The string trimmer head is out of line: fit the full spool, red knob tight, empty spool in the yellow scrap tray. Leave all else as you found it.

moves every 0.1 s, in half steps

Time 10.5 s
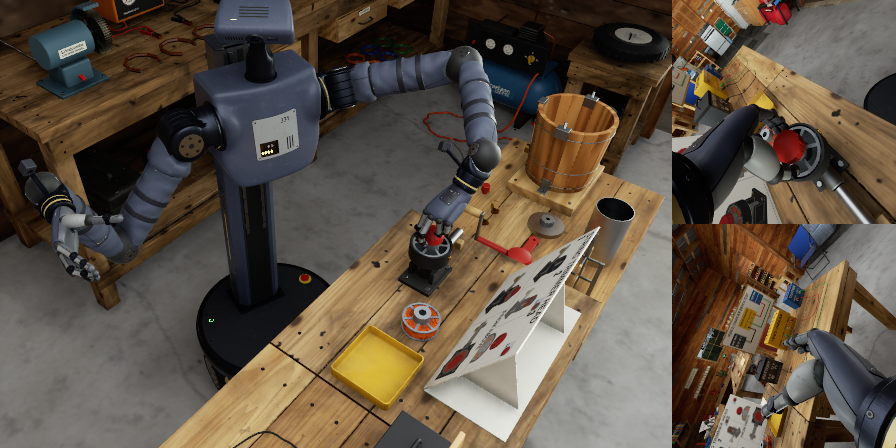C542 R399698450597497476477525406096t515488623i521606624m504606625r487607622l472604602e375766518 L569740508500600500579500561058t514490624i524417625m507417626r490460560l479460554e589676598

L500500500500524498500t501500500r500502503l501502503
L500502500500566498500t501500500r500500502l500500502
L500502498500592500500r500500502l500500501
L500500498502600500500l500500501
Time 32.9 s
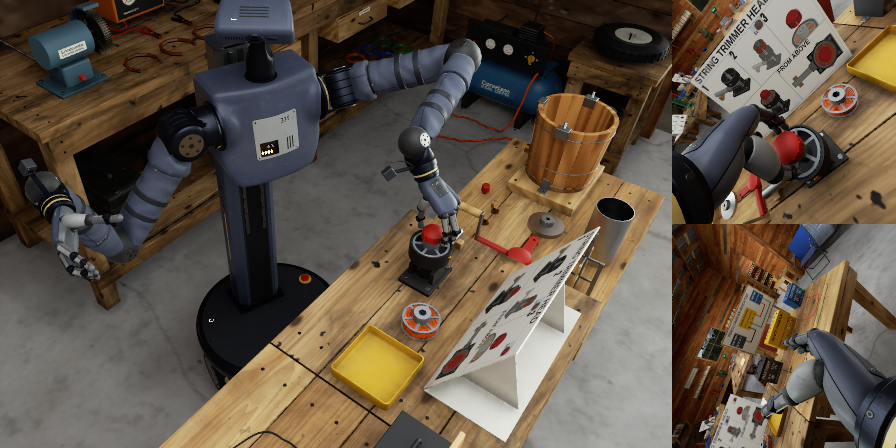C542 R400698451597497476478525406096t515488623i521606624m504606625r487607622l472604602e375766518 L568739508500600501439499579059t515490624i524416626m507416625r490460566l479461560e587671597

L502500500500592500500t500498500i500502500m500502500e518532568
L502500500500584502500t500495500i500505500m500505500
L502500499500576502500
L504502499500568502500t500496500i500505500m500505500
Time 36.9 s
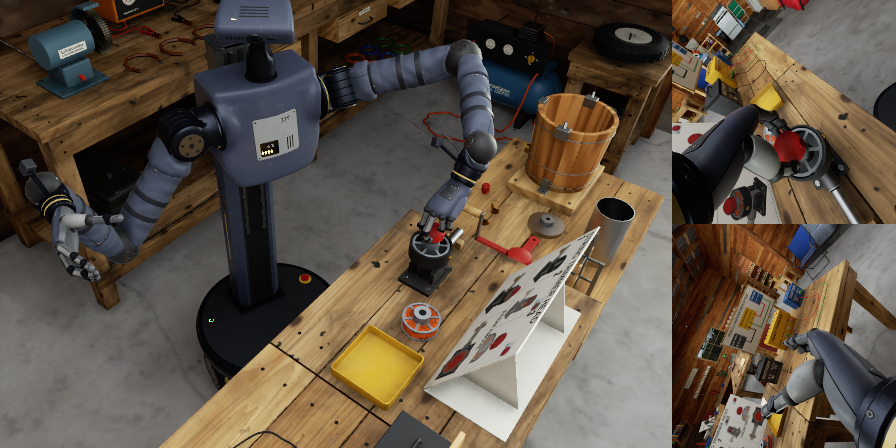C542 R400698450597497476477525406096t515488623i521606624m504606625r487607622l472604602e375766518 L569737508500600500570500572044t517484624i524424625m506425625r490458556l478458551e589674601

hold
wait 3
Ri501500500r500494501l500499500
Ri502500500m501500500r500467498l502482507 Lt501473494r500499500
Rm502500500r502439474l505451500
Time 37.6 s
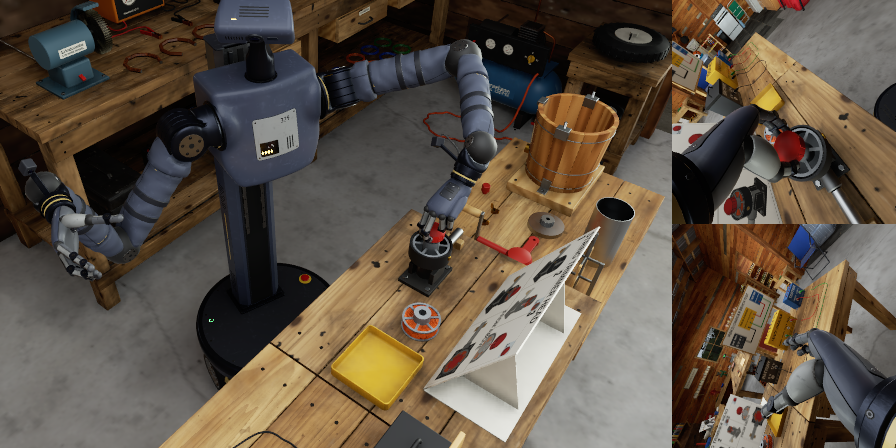C542 R400698451597497476477525406096t515488623i522605624m504606625r487594623l472599605e375766518 L569737508500600500570500571044t516484624i524424625m506425625r490457556l478458551e589674601

Rm502500500r502447453l507439474
Ri501500500r504472453l505458452
Rr501494474l503486463
Rr500499492l500500482
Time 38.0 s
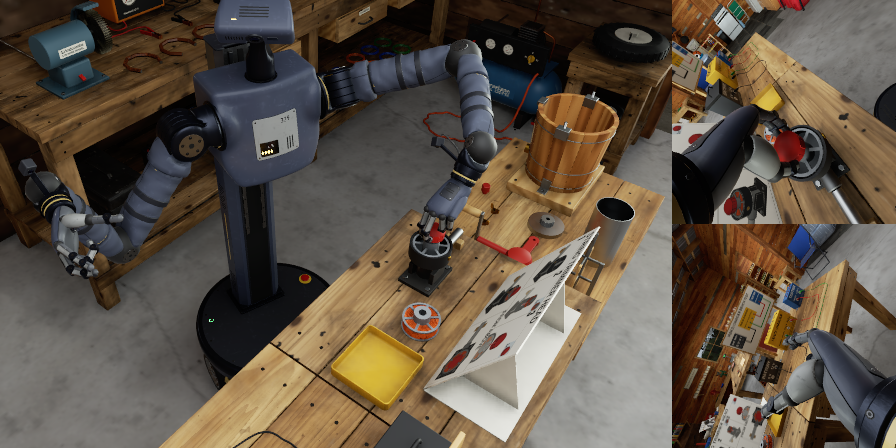C542 R399698451597497476477525406096t515488623i524605624m506606625r490540571l478538565e375766518 L569737508500600500570500571044t516484624i524424625m506425625r490457556l478458551e589674601

Rr500500498l500501496
R513502499500498502500t500507501i500489501m500492500r500501496l501501497 L503488503498502500500
R540506495501496506500t500512501i500485501m500488500 L512464509493504496500
R572508493500492510500t500513501i500487500m500488500 L533452525482510491500
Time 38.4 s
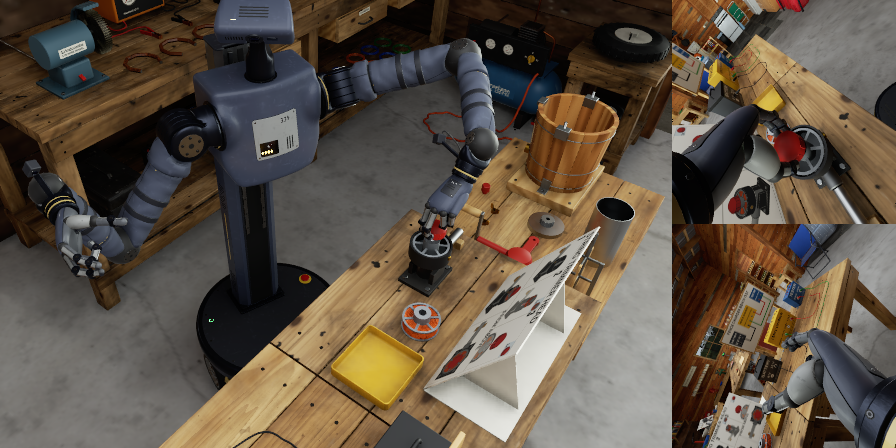C542 R403699450597499477478525406087t515495624i524595626m506599625r490540567l479539560e375766518 L570734509501600497571501570044t516484624i524424625m506425625r490457556l478458551e589673603

R598510493498488516500t500512500i500489500m500488500 L566462551462522487500
R614514495500488518500t500513500i500495500m500488500 L592480570449528483500
R620514498499488520500t500505500i500495500m500490500 L601492574444528484500
R619514502497486520500t500505500i500496500m500495500 L591498566449524488500
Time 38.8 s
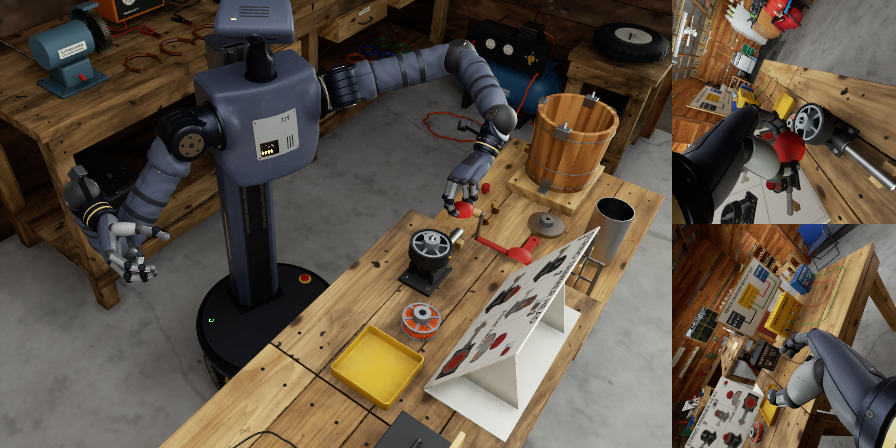C542 R424702449598510485483522404062t515509624i524585625m506585625r490540566l479539560e375764514 L585728519508594467582512556044t516484624i524424625m506425625r490457556l478458551e591686626

R616518504497486520500t500503500i500498500m500499500 L569498548461518492500t500473493
R615520510497488520500t500513499i500494500m500495499r500500498l500500498 L540498528474512496500
R616518516497488520500t500502500i500499500m500498500r500499500l499500500 L518500511
R616516522497486520500t500498500m501500500r500500501l500500501e511460439
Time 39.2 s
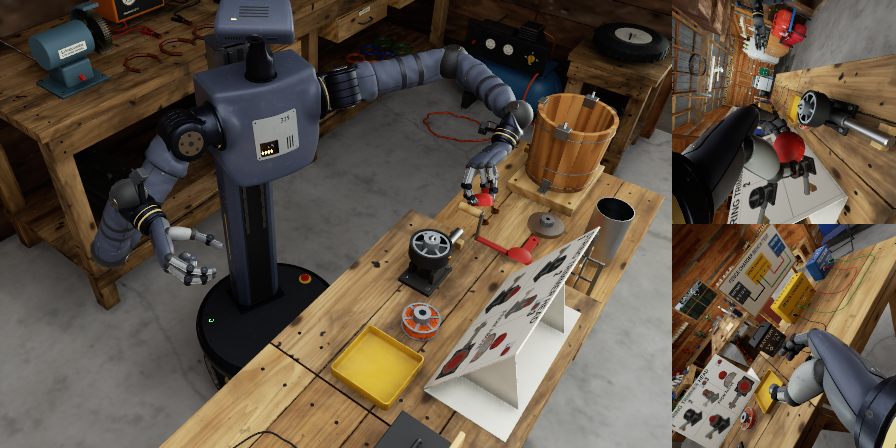C542 R453707451596527496491518402048t515517624i524580625m506579625r490540565l479539559e373757505 L599727527507582443588521542044t515484624i524425625m506425625r490457556l478458551e590693635

R615518526497486520500m500502500r500500501e525458432
R614518532497488522500m500501500e540460429
R612516538495488521500e562466431
R611516544495488519500e584476434
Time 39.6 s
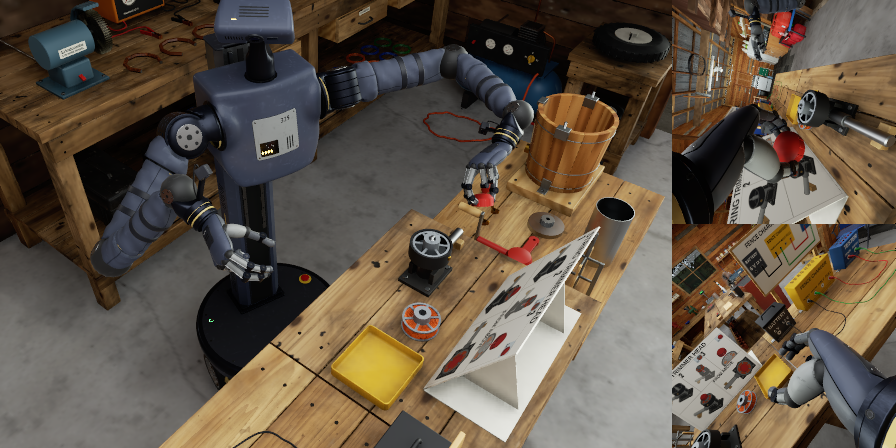C542 R479711458591542505499514401054t515512624i524581625m506581625r490540566l479539560e383749490 L599727527507582443588521542044t515484624i524425625m506425625r490457556l478458551e590693635

R609518549495488519500e601482442
R608516553495488521500
R606516557493488521500
R603516558493488519500 Lt502473494
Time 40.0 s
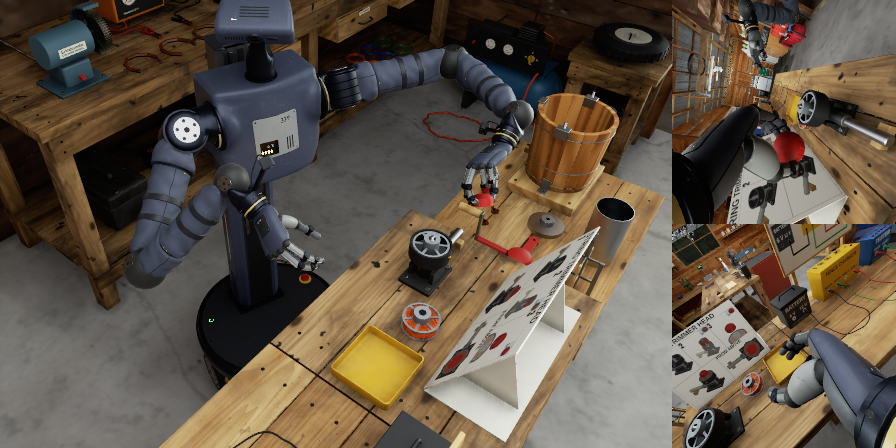C542 R502716470582556511506511401054t515512624i524581625m506581625r490540566l479539560e407745479 L599727527507582443588521542044t515484624i524425625m506425625r490457556l478458551e590693635

R603516560493488519500
R605516561493488519500
R605518561493488519500
R603518560491488518500e609470510
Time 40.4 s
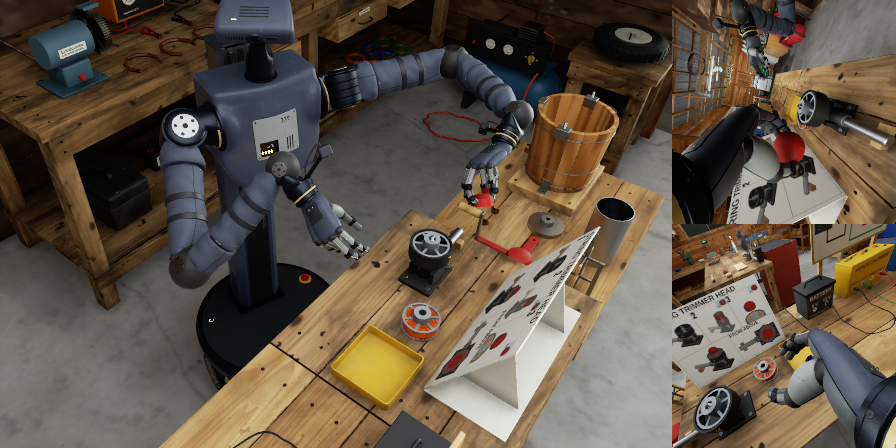C542 R525720483572568515514507401054t515512624i524581625m506581625r490540566l479539560e433741477 L599727527507582443588521542044t515484624i524425625m506425625r490457556l478458551e590693635

R602516562491490518500e600456510
R602516562491490518500e588426501
R602518562491488518500e577402496
R601520558491490518500e584418517
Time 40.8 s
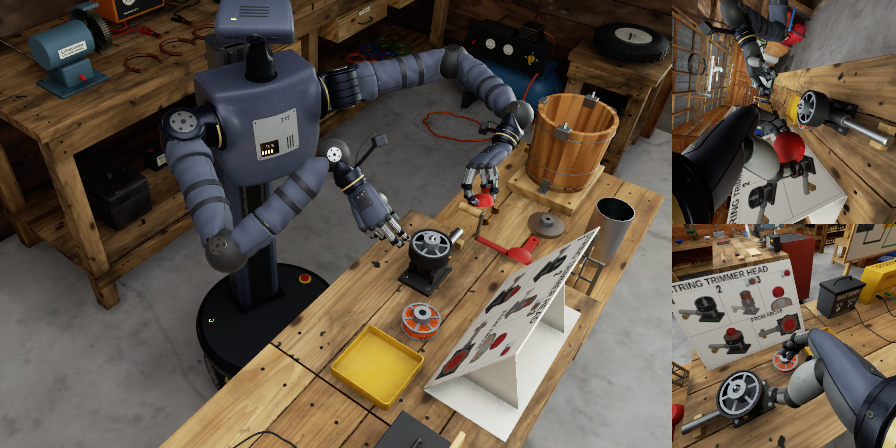C542 R548725496559579515522503402054t515512624i524581625m506581625r490540566l479539560e453726478 L599727527507582443588521542044t515484624i524425625m506425625r490457556l478458551e590693635

R599520557492492517500e591446541
R588524552492492515500e574454541
R563528538495494511500e547462528 Lt503473494
R534524521499496506500e527474517
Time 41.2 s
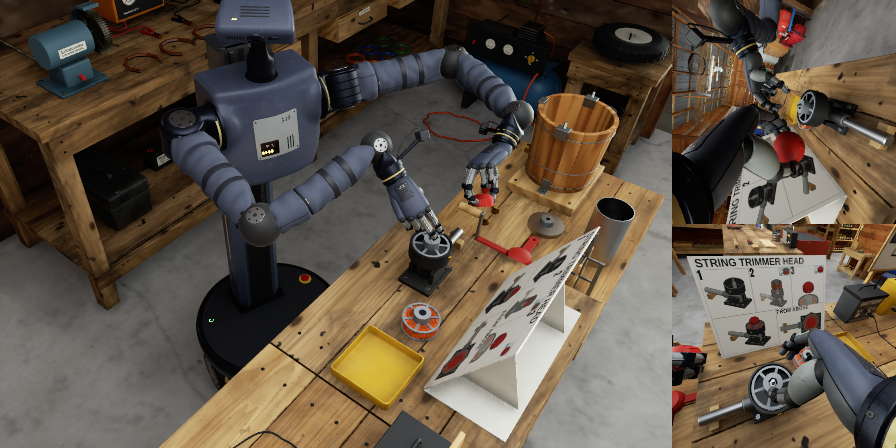C542 R567731507548586513527500404054t515512624i524581625m506581625r490540566l479539560e470715486 L599728527507582443588521542044t515484624i524425625m506425625r490457556l478458551e590693635

R511512505e505492503
Re500500500
R498500500
hold
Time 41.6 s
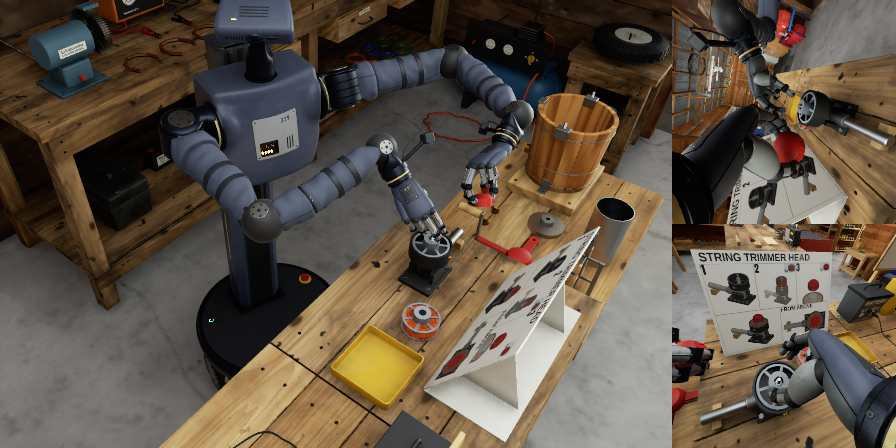C542 R568732508548587514528500404054t515512624i524581625m506581625r490540566l479539560e471713486 L599727527507582443588521542044t516484624i524425625m506425625r490457556l478458551e590693635

R500510502e499496498
R500528500e492494492
R498542500e492494492
R498544500e492492492
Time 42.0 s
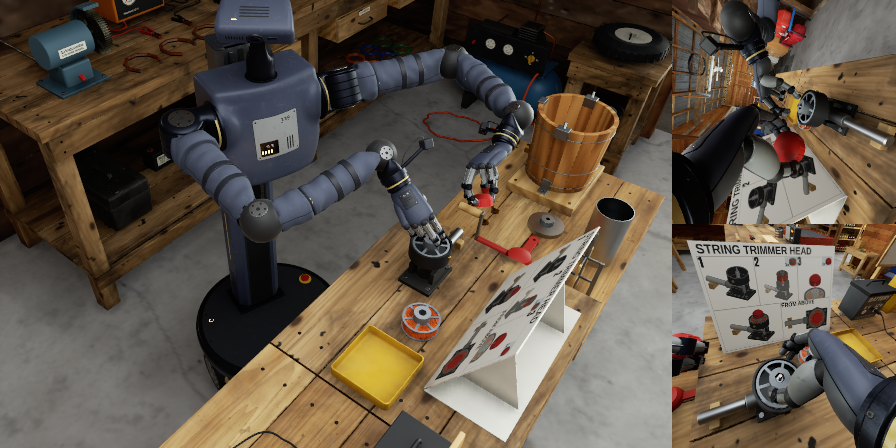C542 R568737508548587514528500404054t515512624i524581625m506581625r490540566l479539560e470713485 L599727527507582443588521542044t516484624i524425625m506425625r490457556l478458551e590693635

R500536500t500503500i500499500m500499500e497488495
R500528500t500508500i500496500m500497500r500500498l500500499e495492495
R500520500t500503500i500499500m500499500r500500499e499492498
Rt500499500i500499500m500499500e500498500
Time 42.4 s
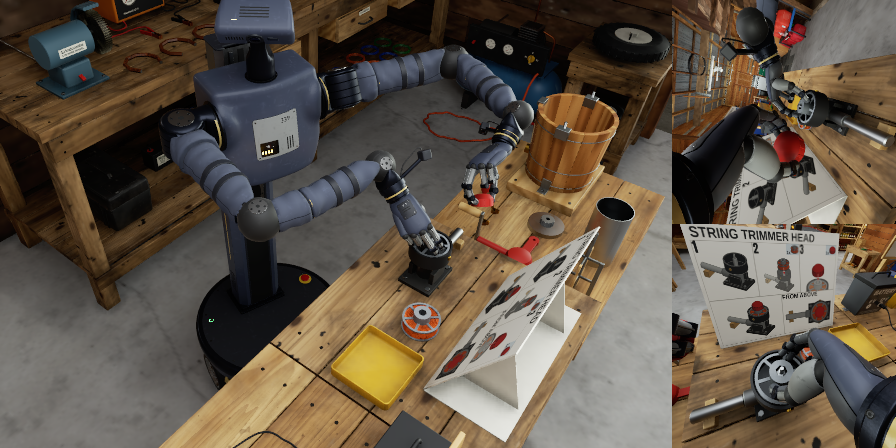C542 R569744508548586514528500404047t515517624i524579625m506579625r490540565l479539559e469710484 L599727527507582443588521542044t516484624i524425625m506425625r490457556l478458551e590693635

Rr500500501l500500501
hold
hold
Rt500505500i500495500m500496501
hold
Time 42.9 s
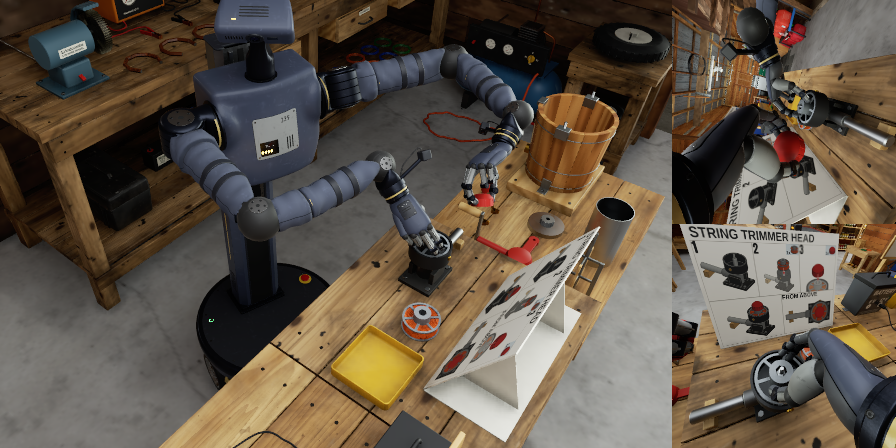C542 R568744508548587514528500404049t515515624i524579625m507579625r490540566l478539560e469711484 L599727527507582443588521542044t516484624i524425625m506425625r490457556l478458551e590693635

Rt500505500i500495500m500495500
Rt500504500i500495500m499495500
Rt500504500i500495500m499494500
Rt500499500i500495500
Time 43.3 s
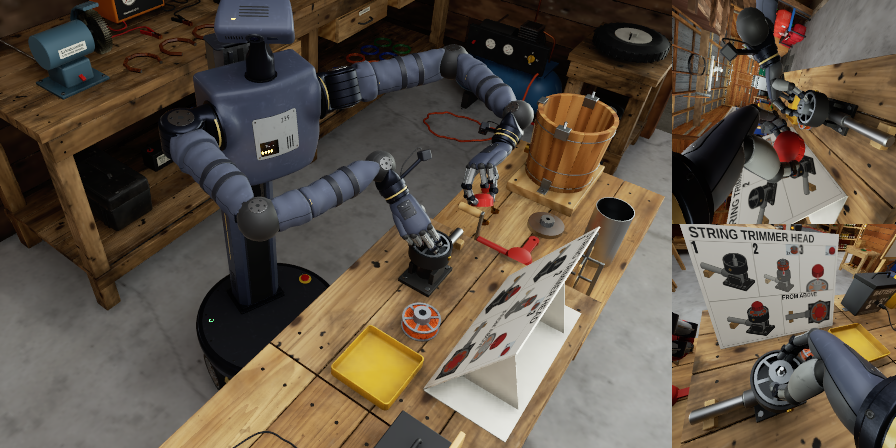C542 R568744508548587514528500404037t515520625i524571625m507573625r490540566l478539560e469710484 L599727527507582443588521542044t516484624i524425625m506425625r490457556l478458551e590693635

Ri500495500m500495500
Ri500495500m500495500
Ri500499500m500495500
Rm499495500
Rt500506499i500496499m499498499
Rt501518496i499490497m499493497r500500498l501500498
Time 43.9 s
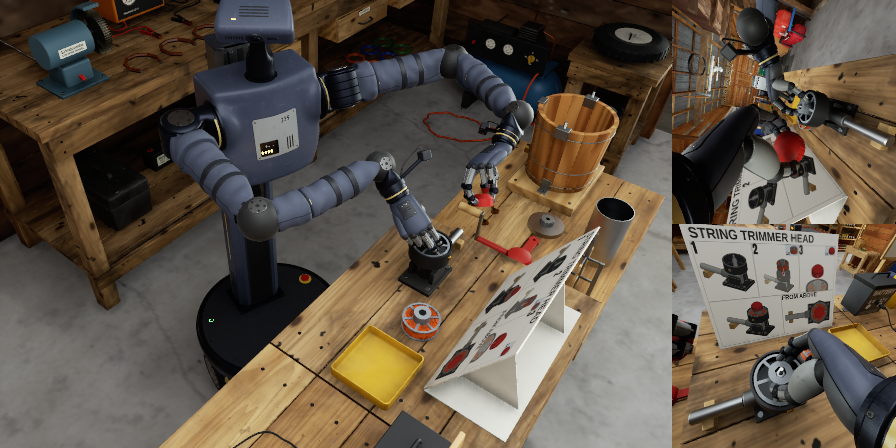C542 R569744508548587514528500404033t515519624i524566626m506569625r490540566l478539560e469710484 L599727527507582443588521542044t516484624i524425625m506425625r490457556l478458551e590693635

Rt503529492i498485495m499487495r500500497
Rt503533490i497483494m499484494r500500497l501500497
R498492501r500500497e500484498
R498468501i498483494r500500497l501500497e501456496
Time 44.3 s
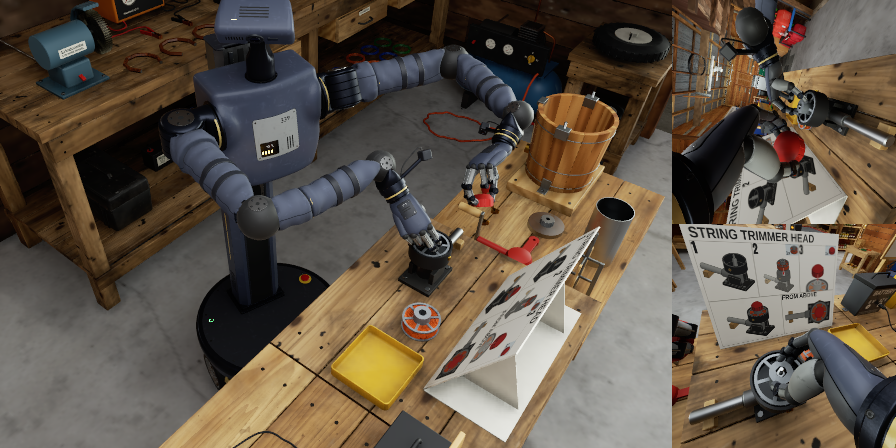C542 R568744508548587514528500404030t515521624i523566625m506567625r490540563l479539557e469709484 L599727527507582443588521542044t516484624i524425625m506425625r490457556l478458551e590693635

R500446502r500500497e503440497
R498434501t503530491i498484495m500486495r500500497l500500498e500432500
R494436492t503524493i498487496m500489496r500500497l500500498e496440499
R487444476500502500500t503528492i498485496m500487496l500500498e482462489
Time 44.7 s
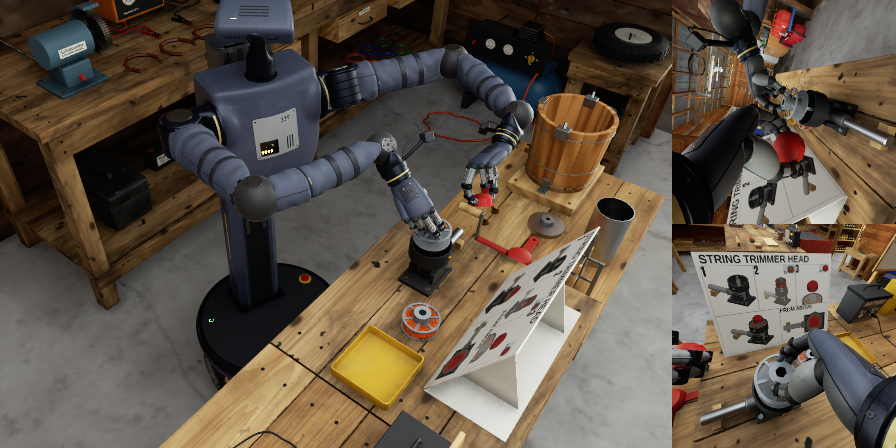C542 R568731507548587514528500404031t514521624i523565625m506567625r490540559l479539554e469696484 L599727527507582443588521542044t516484624i524425625m506425625r490457556l478458551e590693635

R477462451500504500500t503531490i498484495m499486495r500501498l500501498e468482478
R464492421500506500500t503532489i498483494m499485494e451498465
R454516402500508500500l500501499e438516458
R449526399500510500500r499501499l500501499e432520459
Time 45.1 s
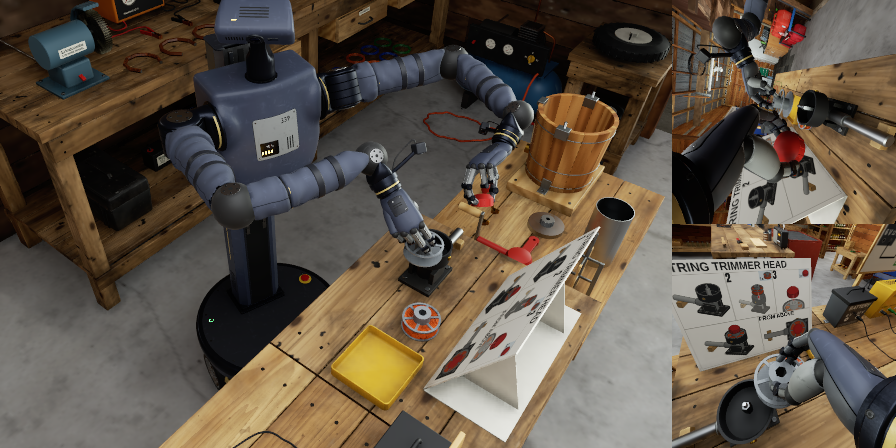C542 R559729489549587511522500402030t515521624i524565625m506567625r490541557l478540552e458695477 L599727527507582443588521542044t516484624i524425625m506425625r490457556l478458551e590694635

R451528399500510500500e431530462
R452530402500508500500
R452528402500508500500r500502499l500501499
R452528400500510500500
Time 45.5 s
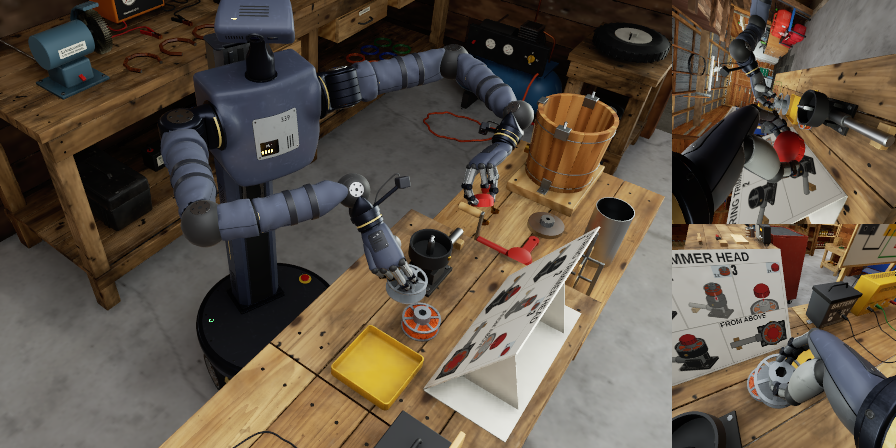C542 R548736467549587508516500401030t515521624i524565625m506567625r490542556l478542551e444701470 L599727527507582443588521542044t516484624i524425625m506425625r490457556l478458551e590693635

R452528400500510500500e443514482
R452528402498510500500e446512487 Le500500498
R453532404498510500500e449516490
R456544411500508500500e456524493
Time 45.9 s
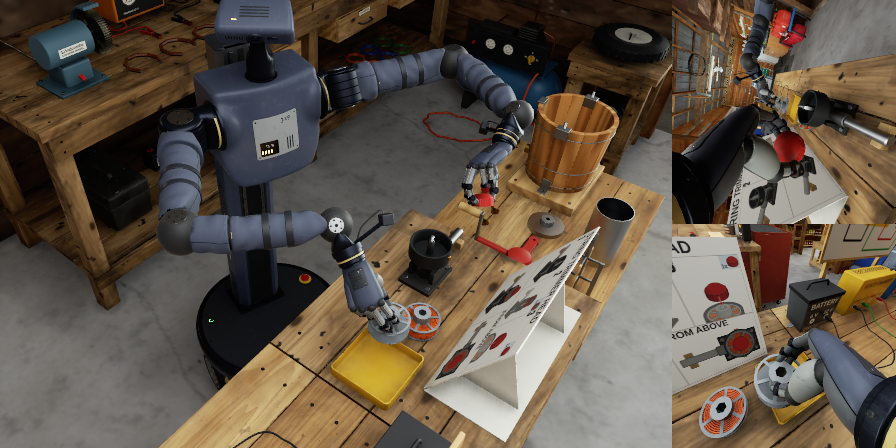C542 R538743445550587504508500400030t515521624i524565625m506567625r490543556l478542550e432705467 L599727527507582443588521542044t516484624i524425625m506425625r490457556l478458551e590693635

R464554429500506500500e468526496
R479552458500504500500
R492540484
R499518498
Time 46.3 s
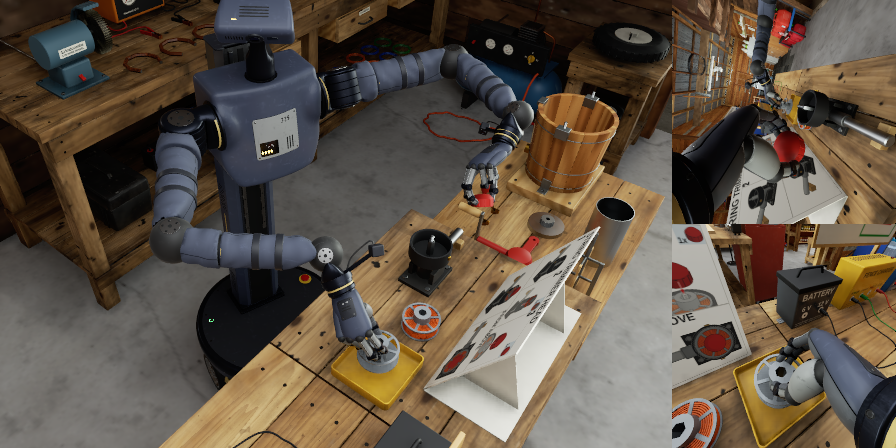C542 R534753437550587503506500400030t515521624i524565625m506567625r490543556l478542550e427710467 L599727527507582443588521542044t516484624i524425625m506425625r490457556l478458551e590693635

R500502500
hold
hold
R500526498
R500552498
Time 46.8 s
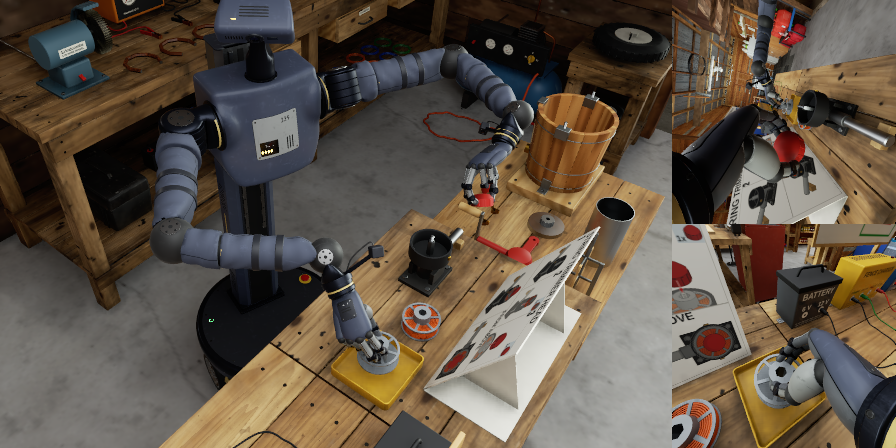C542 R534753437550587503506500400030t515521624i524565625m506567625r490543556l478542550e427712467 L599727527507582443588521542044t516484624i524425625m506425625r490457556l478458551e590693635

R500552498
R500536498t502525493i498487496m500489496 Lt501473494i497515497
R500520500t501509499i499496499m500496499
R500508502t500499500i500501500m500501500
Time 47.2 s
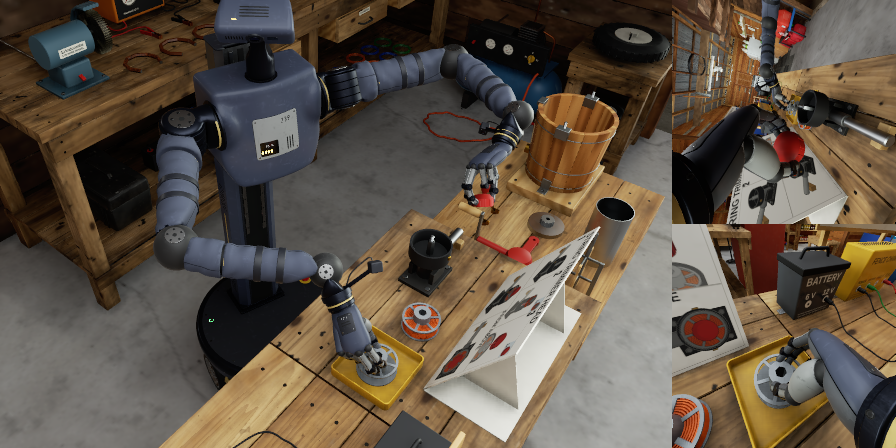C542 R534764436550587503506500400031t515521624i524565625m506567625r490543556l478542550e428716468 L599727527507582443588521542044t515484624i524425625m506425625r490457556l478458551e590693635

Rt500498500i500502500m500502500
Rt500497500i500503500m500503500
Rt500496500i500504500m500504500
R500502500t500493500i500512500m500512501r500498504l501498504
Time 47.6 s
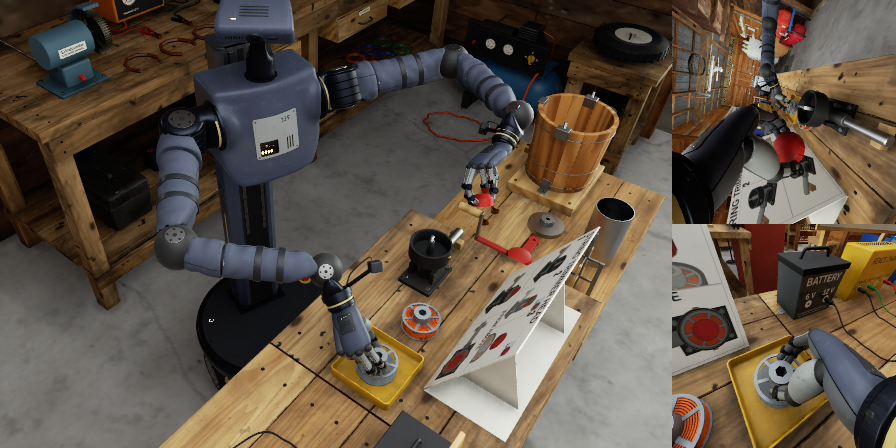C542 R534764436550587503506500400038t515517624i524569626m506570625r490543556l478542550e428717468 L599727527507582443588521542044t515484624i523425625m506425625r490457556l478458551e590693635

Rt500496500i500510500m499513501r500499504l500499503
Rt500499500m499512501r500498507l500498505
Rm499508500
Rm500506500r500500503
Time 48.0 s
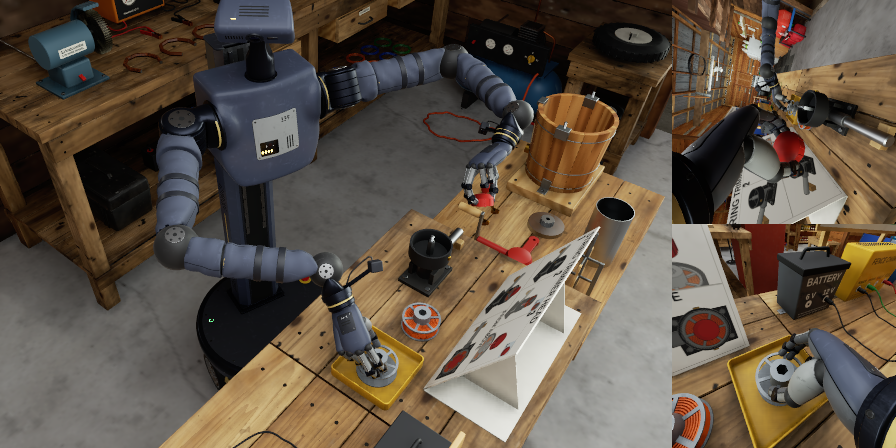C542 R534764437550587503506500400052t515514624i524579626m506582625r490540563l478539556e428717468 L599727527507582443588521542044t515484624i523425625m506425625r490457556l478458551e590693635

Rr500500502l501500502
Rm500503501r500500502
Rm500501501l501500502
Rm500500501r500500501l500500502
R500498498t501498500i500503500m500502501r500500501
R500476498e501478496
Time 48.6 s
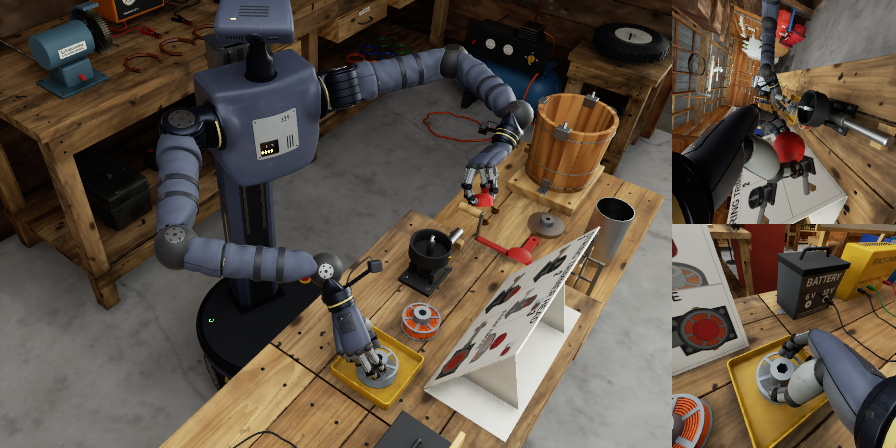C542 R534764437550587503506500400054t515513624i524580626m506583625r490540566l479539559e428716468 L599727527507582443588521542044t515484624i523425625m506425625r490457556l478458551e590693635

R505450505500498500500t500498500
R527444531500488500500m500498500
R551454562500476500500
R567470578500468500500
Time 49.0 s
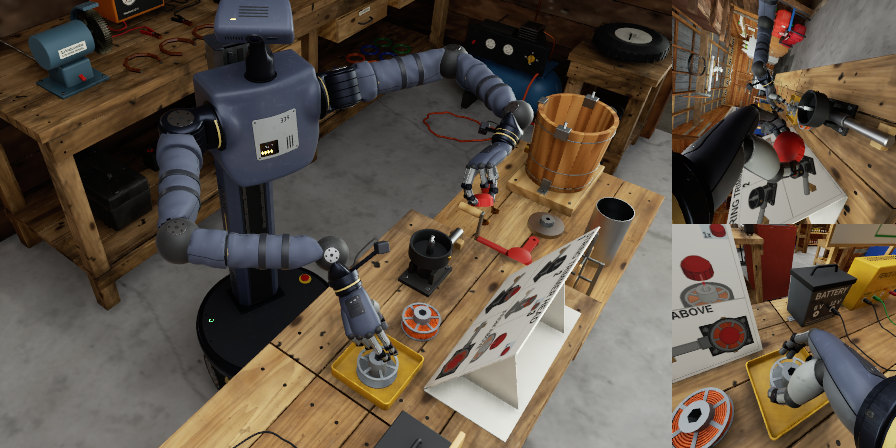C542 R540753443549587508515500401056t515512624i524582626m506584626r490540566l478539559e431711467 L598727527507582443588521542044t515484624i523425625m506425625r490457556l478458551e590693635

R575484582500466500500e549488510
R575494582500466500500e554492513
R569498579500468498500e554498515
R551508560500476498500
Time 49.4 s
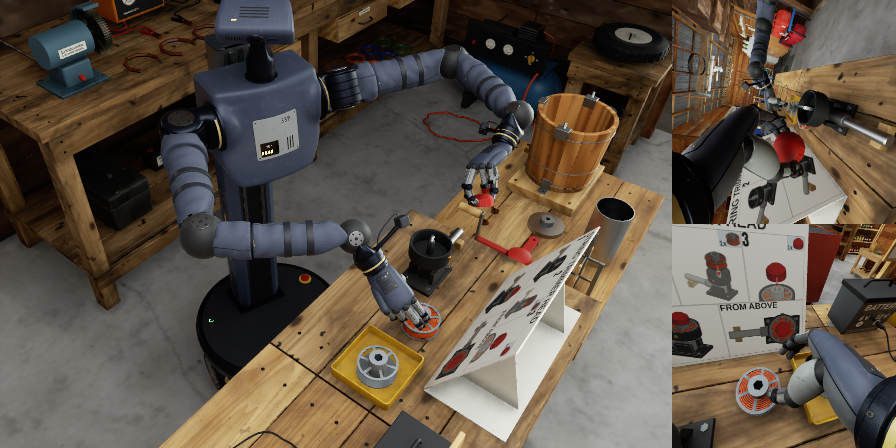C542 R554751460546587519537500407056t515512624i524582626m506583626r490540566l478539559e443710470 L599727527507582443588521542044t515484624i523425625m506425625r490457556l478458551e590694635

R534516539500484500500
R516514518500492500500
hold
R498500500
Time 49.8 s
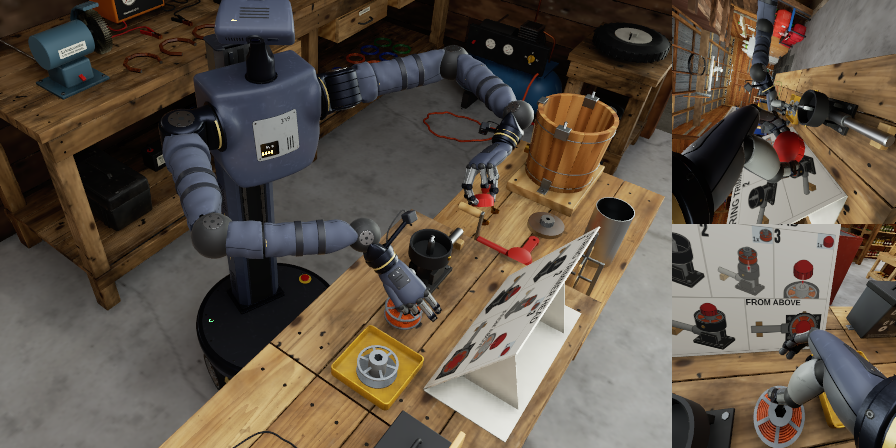C542 R561754467544587523547500412056t515512624i524582626m506583626r490540566l478539559e447711472 L599727527507582443588521542044t515484624i523425625m506425625r490457556l478458551e590694635

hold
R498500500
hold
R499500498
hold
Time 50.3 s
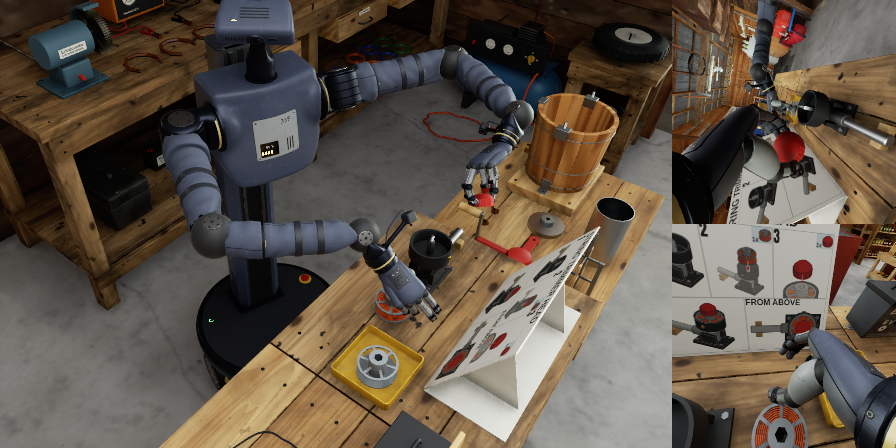C542 R561754467544587523547500412056t515512624i524582626m506583626r490540566l478539559e447711471 L599727527507582443588521542044t515484624i523425625m506425625r490457556l478458551e590694635

R498500500
hold
hold
R480504516500498500500
R459508533
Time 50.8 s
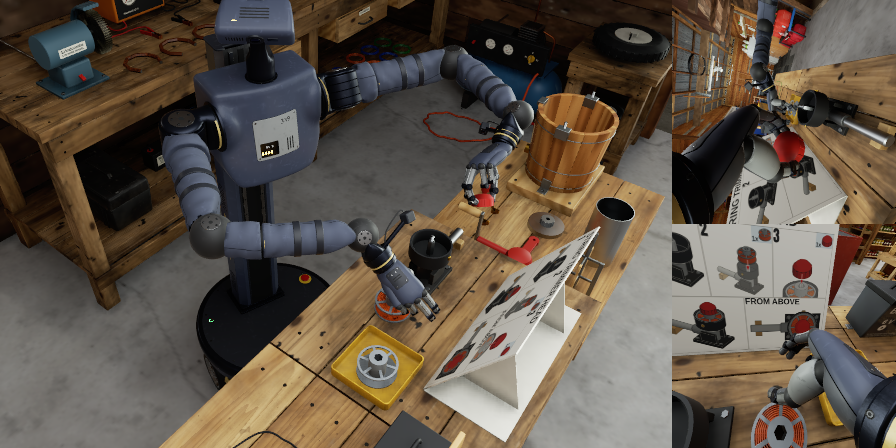C542 R560754467544587523547500412056t515512624i524582626m506583626r490540566l478539559e445712471 L599727527507582443588521542044t515484624i523425625m506425625r490457556l478458551e590694635

R443514550500496500500
R434520558e448512487
R450530543502498500500e461514492
R473540524502498500500t500504500i500496500m500495500e480522499
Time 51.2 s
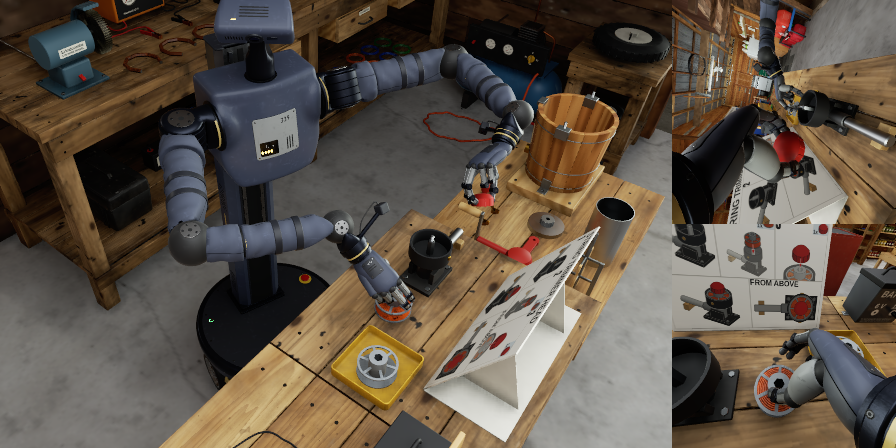C542 R547759479544587524549500413056t515512624i524582626m506583626r490540566l478539559e435715469 L598727527507582443588521542044t515484624i523425625m506425625r490457556l478458551e590693635

R491540510t500508500m500496499r500500499e491522502
R498528501t500503500r500499500
R500514500t501508499i500496499m500495499r500500499
Rt500498500i500499500m500499500r500500501
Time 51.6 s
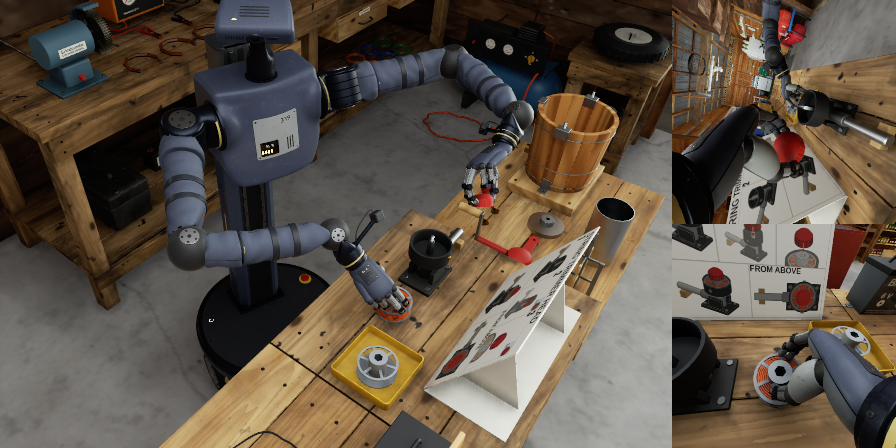C542 R546765480544586525549500413045t515518624i524578625m507578625r490540566l478539559e434718469 L599727527507582443588521542044t515484624i523425625m506425625r490457556l478458551e590693635

Ri500501500m500500501
Rt500498500i500497500m500497501
Ri500495500m500496501
Rm500495500
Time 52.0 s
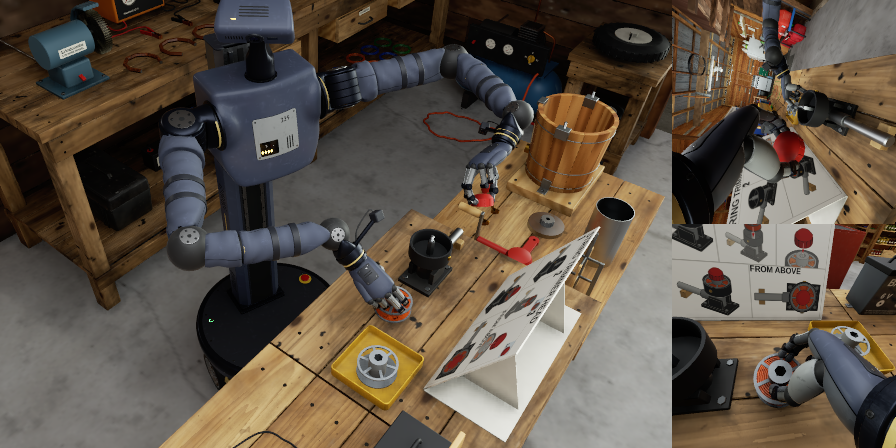C542 R546765480544586524549500413044t515517624i524574625m507576625r490540567l478539559e434718469 L599727527507582443588521542044t515484624i523425625m506425625r490457556l478458551e590693635

Ri500496500m499495500
Rt500499500i500495500m499495500
Ri500495500m499495500
Ri500495500m500495500
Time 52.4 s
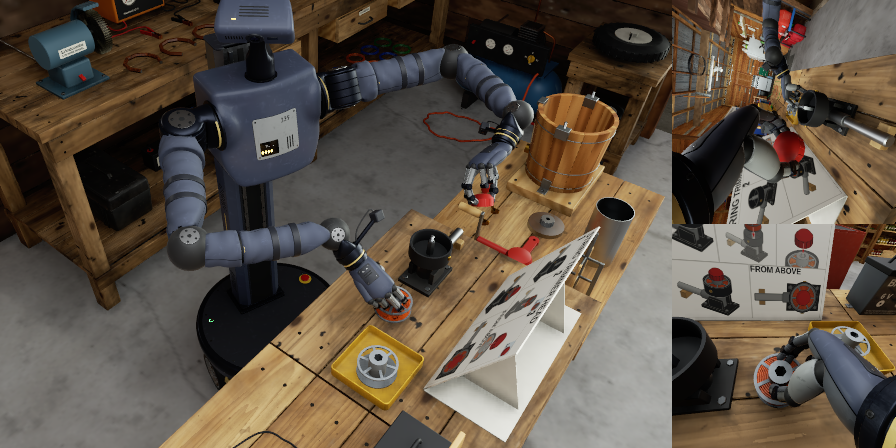C542 R546765480544586524549500413039t515516624i524569625m506571625r490540567l478539559e434718469 L599727527507582443588521542044t515484624i523425625m506425625r490457556l478458551e590693635

Ri500495500m500500501 Lt500473494m501513496
Ri500495500m500501500
Rt500502500i500499500m499500500
Rt501514498i499495498m499494498r500500498l501500499
